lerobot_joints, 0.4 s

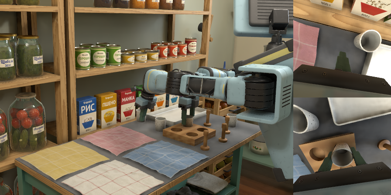R joints 106 12 -83 86 78 -93 72, 510 -8 56, 0 1 -100, 2 -100 -1, 55. L joints 115 3 -103 37 -90 67 -143, 722 93 41, 26 0 -97, 1 -100 1, 0. Torso joints 390. Base. Camera -385 1317 575, 64 -73 -25, -74 -67 3
{"right_j1.pos": 105.7, "right_j2.pos": 12.4, "right_j3.pos": -83.1, "right_j4.pos": 86.3, "right_j5.pos": 77.7, "right_j6.pos": -92.8, "right_j7.pos": 71.7, "right_grip.pos": 50, "left_j1.pos": 114.7, "left_j2.pos": 2.6, "left_j3.pos": -103.0, "left_j4.pos": 36.9, "left_j5.pos": -90.4, "left_j6.pos": 66.9, "left_j7.pos": -143.0, "left_grip.pos": 0, "t1.pos": 390.1, "forward.pos": 0.0, "left.pos": 0.0, "turn_left.pos": 0.0}

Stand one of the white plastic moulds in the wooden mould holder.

{"right_j1.pos": 105.2, "right_j2.pos": 12.3, "right_j3.pos": -83.4, "right_j4.pos": 86.1, "right_j5.pos": 77.3, "right_j6.pos": -92.4, "right_j7.pos": 71.6, "right_grip.pos": 48, "left_j1.pos": 114.7, "left_j2.pos": 2.6, "left_j3.pos": -103.0, "left_j4.pos": 36.9, "left_j5.pos": -90.4, "left_j6.pos": 66.9, "left_j7.pos": -143.0, "left_grip.pos": 1, "t1.pos": 390.1, "forward.pos": -0.1, "left.pos": 0.1, "turn_left.pos": 0.0}
